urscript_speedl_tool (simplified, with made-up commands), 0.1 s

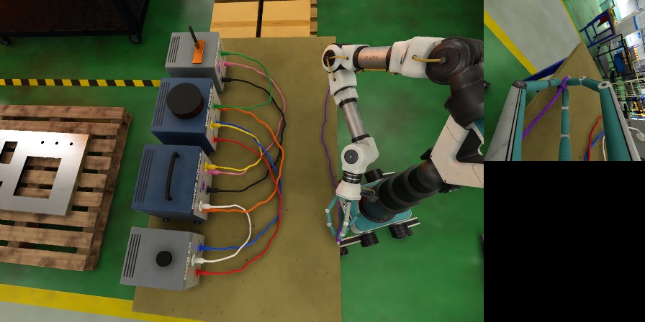R 225 1049 66, -17 53 -83, -90 -42 -9, 13, tips 0 -14 198, 9 5 197, -11 9 198. Base. Camera 1089, -11 94 32, 99 12 0

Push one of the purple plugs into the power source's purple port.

speedl(in_tool([0.058, 0.036, -0.045, 0.00, 0.00, 0.00]), a=5)
rq_move(255)
set_thumb([0.000, 0.000, 0.000])
set_index([0.000, 0.000, 0.000])
set_middle([0.000, 0.000, 0.000])
set_base([0.000, 0.000, 0.00])
